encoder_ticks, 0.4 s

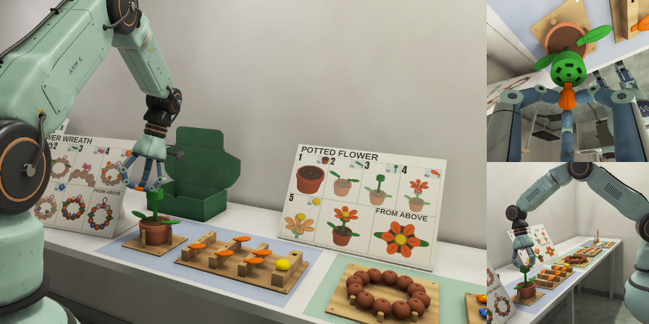R joints -15 37 84 10 66 159, 470 178 157, -28 12 -95, -83 -53 18, 27, tips 0 -22 132, 17 10 133, -21 11 133. Torso joints 281. Base. Camera -310 -501 457, 88 42 -21, 44 -90 3
1877,2472,3002,2159,2801,3853,27,0,-22,132,17,10,133,-21,11,133,281,0,0,2048

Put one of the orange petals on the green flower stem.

1877,2472,3002,2159,2800,3853,43,0,-30,132,27,16,133,-28,15,132,281,0,0,2048
